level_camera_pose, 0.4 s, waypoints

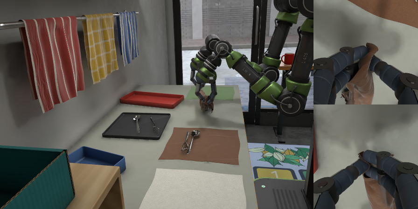R 201 401 1408, 0 100 0, 97 0 -24, 0, tips 0 -5 146, 12 5 147, -12 5 147. L 197 403 1165, -1 100 0, -100 -1 -1, 0, tips 0 6 146, 12 -6 147, -12 -6 147. Base. Camera 515, -2 33 94, 100 6 0
R550600602500600500597500476000t500500500i500500500m500500500 L549601541499600500400499499000t500500500i500500500m500500500 B500500500

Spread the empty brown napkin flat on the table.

R550600602500600500597500476001t500518491i500486493m500486493 L549601541500600501400500500000t500483492i500513494m500515493
